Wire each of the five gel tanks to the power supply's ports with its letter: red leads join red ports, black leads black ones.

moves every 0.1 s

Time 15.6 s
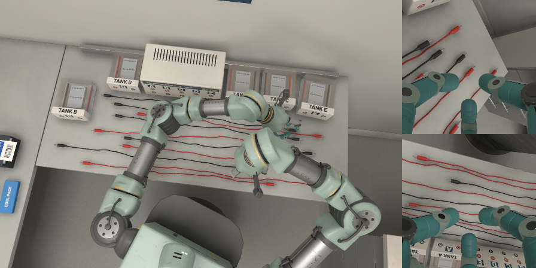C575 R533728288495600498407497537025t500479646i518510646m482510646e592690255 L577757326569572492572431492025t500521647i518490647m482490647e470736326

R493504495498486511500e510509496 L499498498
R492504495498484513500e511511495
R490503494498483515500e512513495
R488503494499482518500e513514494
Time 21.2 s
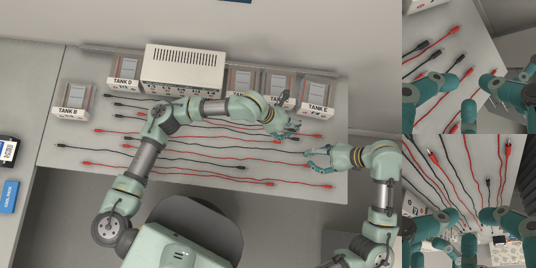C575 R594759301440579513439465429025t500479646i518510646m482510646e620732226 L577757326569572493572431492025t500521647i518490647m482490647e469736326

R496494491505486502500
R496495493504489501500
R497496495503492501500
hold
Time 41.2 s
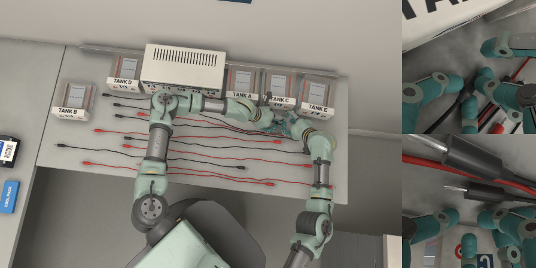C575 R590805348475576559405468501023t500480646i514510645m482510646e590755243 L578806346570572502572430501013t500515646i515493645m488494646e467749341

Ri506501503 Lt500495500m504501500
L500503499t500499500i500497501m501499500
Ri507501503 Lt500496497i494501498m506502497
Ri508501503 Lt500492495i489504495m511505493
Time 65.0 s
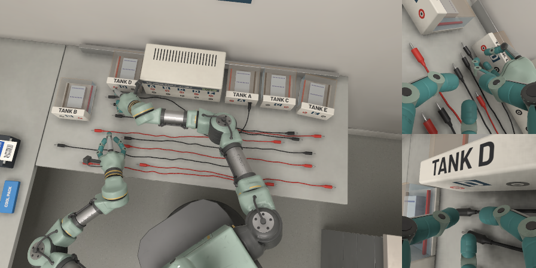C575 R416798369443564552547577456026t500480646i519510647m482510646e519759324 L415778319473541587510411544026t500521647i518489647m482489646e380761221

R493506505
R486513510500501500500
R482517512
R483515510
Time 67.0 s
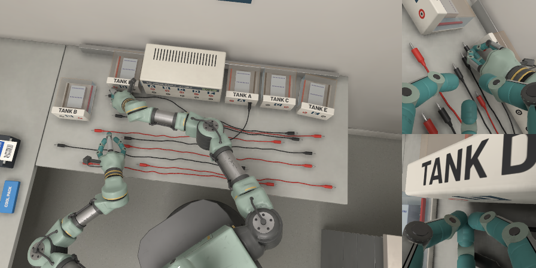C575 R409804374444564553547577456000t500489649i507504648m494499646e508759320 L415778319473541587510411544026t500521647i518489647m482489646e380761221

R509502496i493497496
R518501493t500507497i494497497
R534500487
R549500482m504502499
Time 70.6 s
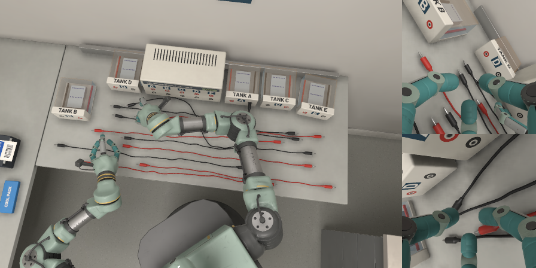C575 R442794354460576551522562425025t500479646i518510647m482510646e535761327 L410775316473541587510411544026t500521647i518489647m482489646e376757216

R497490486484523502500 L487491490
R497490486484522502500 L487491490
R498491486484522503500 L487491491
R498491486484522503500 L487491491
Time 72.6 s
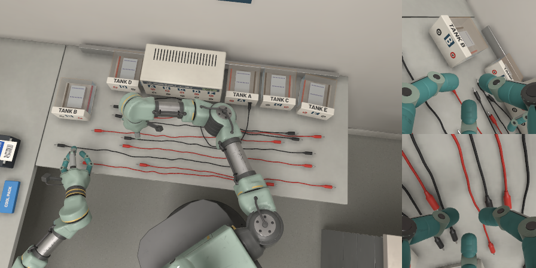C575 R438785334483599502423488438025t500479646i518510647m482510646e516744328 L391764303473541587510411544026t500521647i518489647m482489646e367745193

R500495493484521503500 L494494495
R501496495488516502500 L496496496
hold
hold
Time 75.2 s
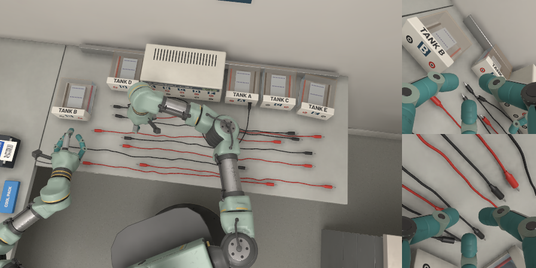C575 R441784338478597494405477479025t500479646i518510647m482510646e518743316 L386762319493541591519411541026t500521647i518489647m482489646e338743219

R501499499 B522565420
B523567417
B523568416
B523568417
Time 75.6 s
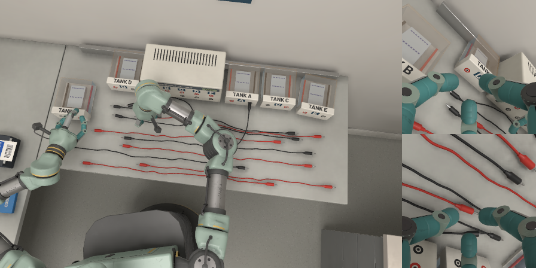C575 R446784344478597500403478505025t500479646i518510647m482510646e515743304 L388762339516541590529411535026t500521647i518489647m482489646e318743252

B522566419
B522563423
B520558428
B517553435
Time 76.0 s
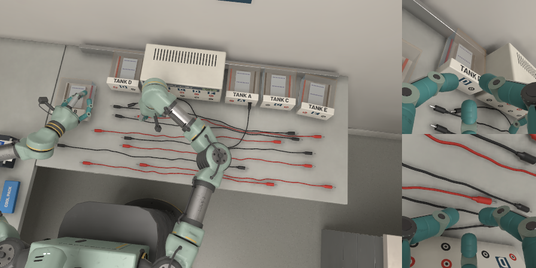C575 R451784348478597505406478526025t500479646i518510647m482510646e510743294 L394762356536541584536411528026t500521647i518489647m482489646e306743287

B514546443
B512539452
B510531462
B507522473
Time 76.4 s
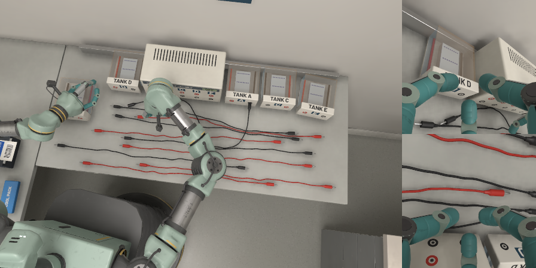C575 R455784349479597508410478538025t500479646i518510647m482510646e507743288 L399762365547541579539411523026t500521647i518489647m482489646e303743310

B503513484
hold
hold
hold
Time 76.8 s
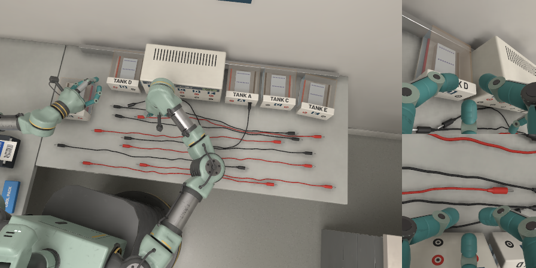C575 R457784350479597509412477542025t500479646i518510647m482510646e506743286 L401762368550541577540411521026t500521647i518489647m482489646e303743314

hold
hold
hold
hold
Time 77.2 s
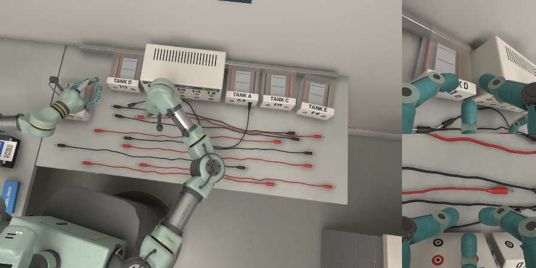C575 R456784350479597509412478542025t500479646i518510647m482510646e505743287 L401763368550541577540411521026t500521647i518489647m482489646e303743314

hold
hold
hold
hold
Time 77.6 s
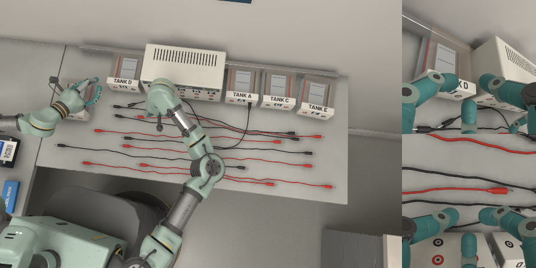C575 R456784350479597509412478542025t500479646i518510647m482510646e505743287 L401762368550541577540411521026t500521647i518489647m482489646e303743314

R494500493498506504500
R487502488495512508500
R478505486493518511500
R471507488492520513500
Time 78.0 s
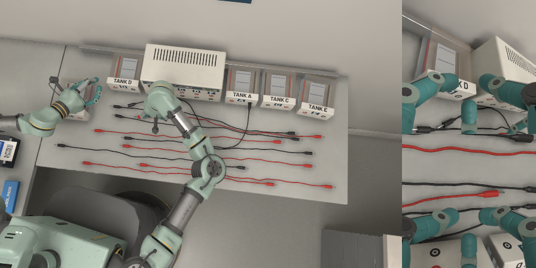C575 R452785347473596507419474553025t500479646i518510647m482510646e506744286 L401762368550541577540411521026t500521647i518489647m482489646e303743314

R467508495492521513500
R465509504492521514500
R467509513492521514500
R470508520493521514500
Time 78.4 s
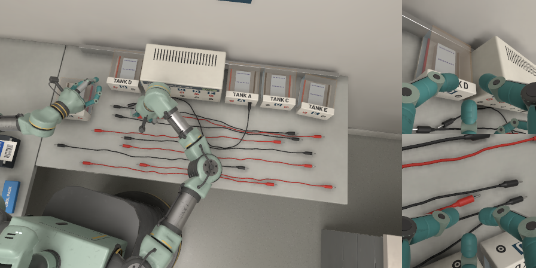C575 R443787348463593506434469569025t500479646i518510647m482510646e503748287 L401762368550541577540411521026t500521647i518489647m482489646e303743314

R474507525493521514500
R478507529493522514500
R482507532492522513500
R486510533492521513500
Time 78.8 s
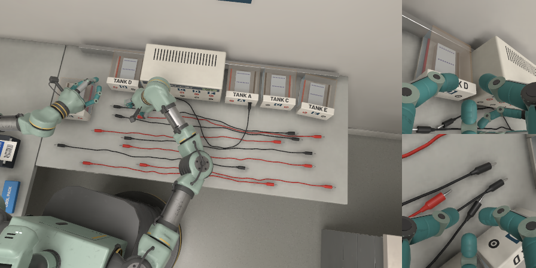C575 R434790357451587508459468586025t500479646i518510647m482510646e496751290 L401762368550541577540411521026t500521647i518489647m482489646e303743314

R490516527493520512500
R494521519494517511500
R497518509496512508500
hold
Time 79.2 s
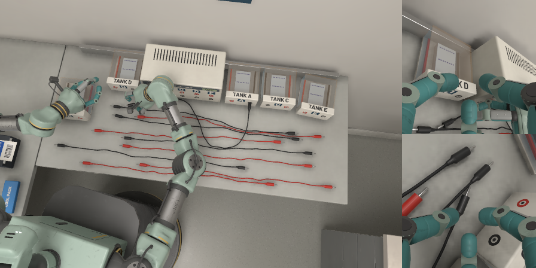C575 R432796364443581512478471593025t500479646i518510647m482510646e490754291 L401763368550541577540411521026t500521647i518489647m482489646e303743314

R500503500500503502500
hold
hold
hold
R494508499
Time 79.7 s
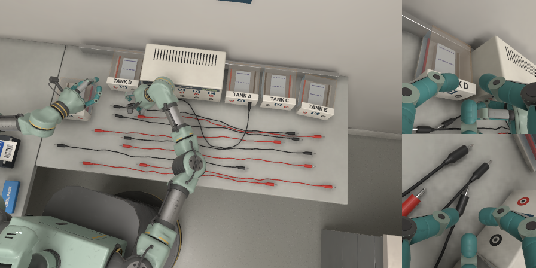C575 R432796364443581513479471593025t500479646i518510647m482510646e490755290 L401762368550541577540411521026t500521647i518489647m482489646e303743314

R489517499
R485522499
R486520500500501500500
R490516500
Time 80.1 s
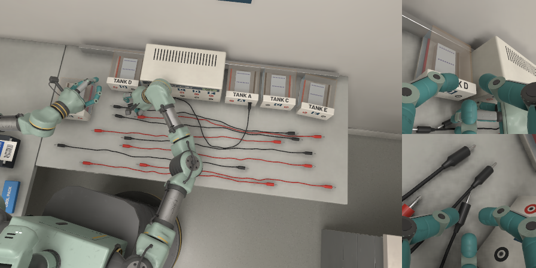C575 R428802364443581513479471593025t500479646i518510647m482510646e487758291 L401762368550541577540411521026t500521647i518489647m482489646e303743314

R492512500t500503500i498499500m502499500
R495508499t500502499i496498498m503498498
R497505499t500502500i498499500m502499500
Rt500502499i497498499m503498499
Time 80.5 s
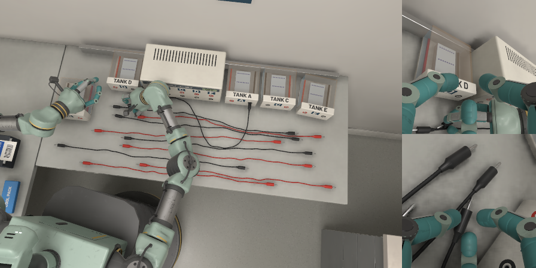C575 R426805365443581513480471594020t500482646i515509646m485509645e485760291 L401762368550541577540411521026t500521647i518489647m482489646e303743314

Rt500504498i494496497m506496497
Rt500507497i490494495m510494495
hold
Rt500501500i499500500m501499500
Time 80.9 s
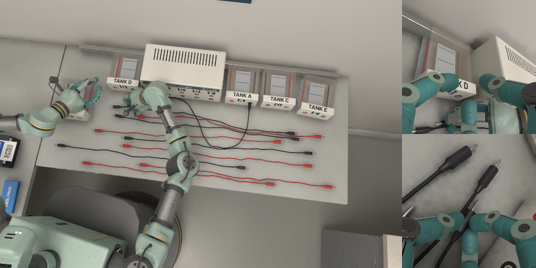C575 R426806365443581513480471594006t500486644i507504642m491507643e485760291 L401762368550541577540411521026t500521647i518489647m482489646e303743314

R501498498501499500500t500501501m500499501
R502498496501493500500
R502497494500486500500i500500501m501498500
R503497490500481500500t500502499m501497499
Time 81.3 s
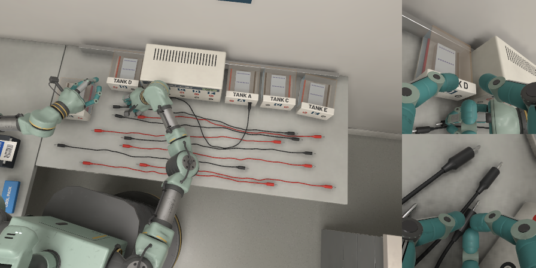C575 R426805364442581511475470592007t500487645i509505643m491507644e484760291 L401762368550541577540411521026t500521647i518489647m482489646e303743314

R503498487500478500500i498499500
R504498486500477500500t500503499m502497499
R504498486500477500500t500502500
R503498490500483500500t500499500i502501501m499499500
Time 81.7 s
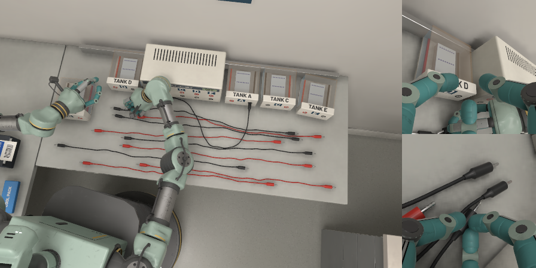C575 R427805361442581497455471584005t500488645i507504643m491507644e479757294 L401762368550541577540411521026t500521647i518489647m482489646e303743314

Rt500495501i507504502m495501501
Rt500493501i510506503m492503502
Rt500493501i509505502m491503502
R501499497t500495501m492502502
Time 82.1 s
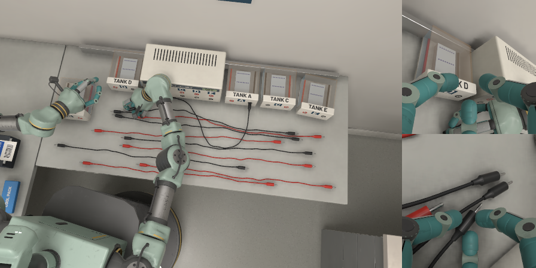C575 R427805359442581492448471580017t500483645i514508646m487509645e477755295 L401762368550541577540411521026t500521647i518489647m482489646e303743314

Rt500495502
Rm499500500
R502497498t500496502
R509486499t500496502m500500501
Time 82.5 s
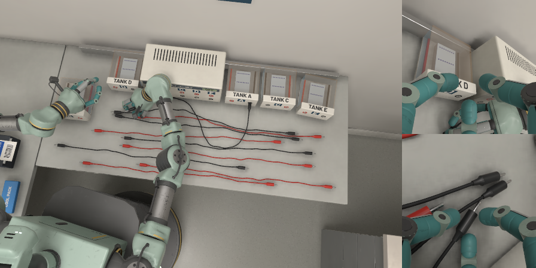C575 R427805359442581492448471580025t500481646i518510646m482510646e477755295 L401762368550541577540411521026t500521647i518489647m482489646e303743314

R516475500
R516474500t500497501m501500500
Rt500501499
Rt500502499
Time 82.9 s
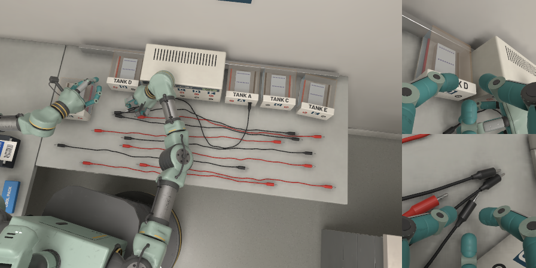C575 R432799360442581492448471580027t500477647i518510646m482510647e480752295 L401762368550541577540411521026t500521647i518489647m482489646e303743314

hold
R501497498
Rt500501500
hold
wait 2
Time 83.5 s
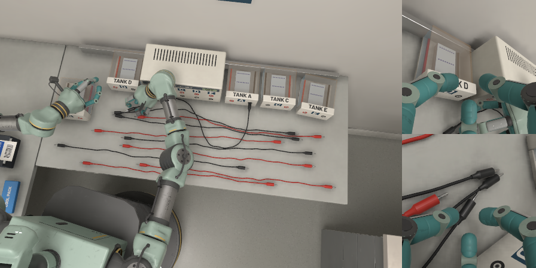C575 R432798360442581492448471580025t500479647i518510646m482510647e480752295 L401762368550541577540411521026t500521647i518489647m482489646e303743314

R501498497
hold
hold
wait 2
R502498498500502502500 L505510491496506501500
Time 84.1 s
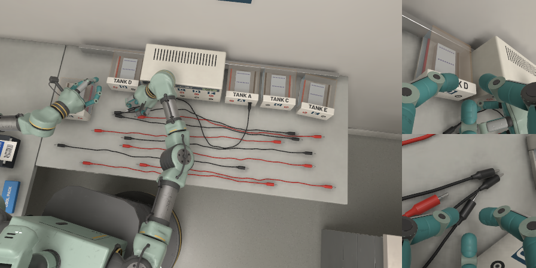C575 R432798360442581492448471580025t500479647i518510646m482510647e480752295 L401762368550541577540411521026t500521647i518489647m482489646e303743314

R504497498500504503500 L509521484492511502500
R505497498500506505500 L513534476489516503500
R506496497500507505500 L516540472488518504500
R506497497500508506500 L517544470487519504500
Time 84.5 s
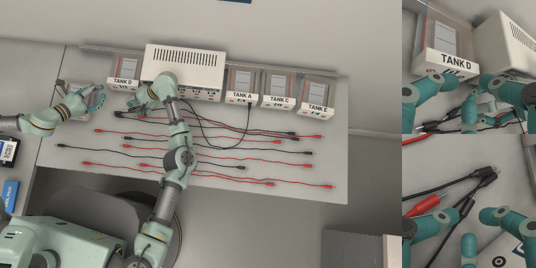C575 R433798360439579494453469582025t500479647i518510646m482510647e483754294 L405771362558548566545414523026t500521647i518489647m482489646e301744313

R507497497500508506500 L518545470487519504500
R507497498500508506500 L518547471486520504500
R506497498500507506500 L519547473486519504500
R505497498500507505500 L518546479488518503500
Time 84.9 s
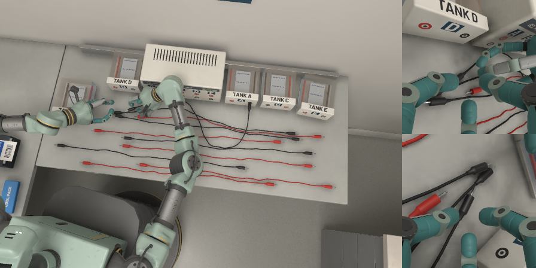C575 R435797360434575500462467586025t500479647i518510646m482510647e488757291 L410786354567559545554420525026t500521647i518489647m482489646e302745313

R505497498500507505500 L516541485490515503500
L511530491493511502500
hold
hold
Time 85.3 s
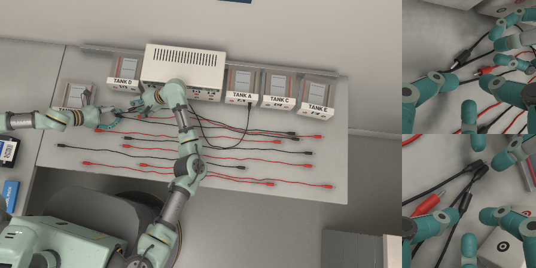C575 R436797360431572503468465588025t500479647i518510646m482510647e491759289 L414796350570564531559423525026t500521647i518489647m482489646e305746315

hold
hold
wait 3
R500499499
hold
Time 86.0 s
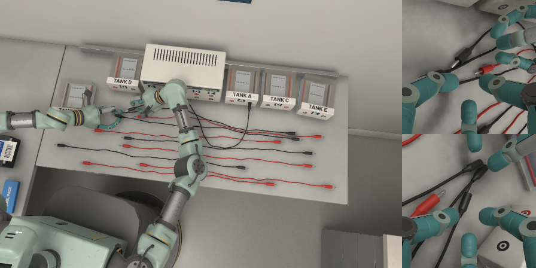C575 R436797360431572504468465588025t500479647i518510646m482510647e491759289 L414797350571564530559423525026t500521647i518489647m482489646e306746316

hold
hold
R493507499 L511506503
R487514500 L520512507
